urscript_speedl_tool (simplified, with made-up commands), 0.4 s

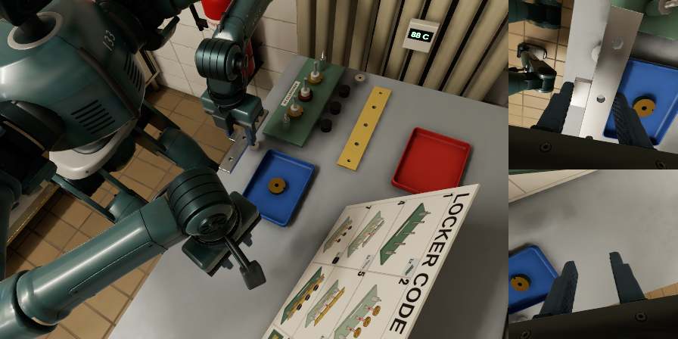R -106 529 152, 0 100 0, -66 1 -75, 38. L -109 558 415, -1 100 1, 88 1 -48, 46. Base. Camera 655, -12 86 50, 99 14 0

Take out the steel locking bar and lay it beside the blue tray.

right: speedl(in_tool([0.000, 0.000, 0.000, 0.00, 0.00, 0.00]), a=5)
right: rq_move(166)
left: speedl(in_tool([-0.175, -0.035, 0.116, 0.00, 0.00, 0.00]), a=5)
left: rq_move(172)
set_base([0.000, 0.000, 0.000])
